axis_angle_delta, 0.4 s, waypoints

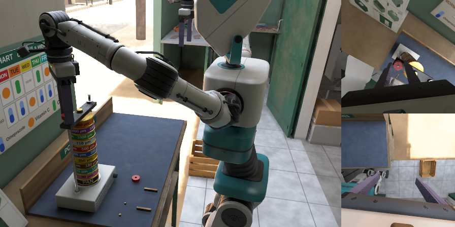R 373 -415 1279, 0 0 -100, 0 -100 0, 128. L 464 450 1214, 0 0 -100, 76 -66 0, 42. Base. Camera -65 1078 1596, 29 -86 -43, -94 -33 3

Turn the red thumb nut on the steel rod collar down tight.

right position: 0.0 0.0 0.0
left position: 0.0 0.0 0.0; rotation: 0.00 0.00 1.00 55.4
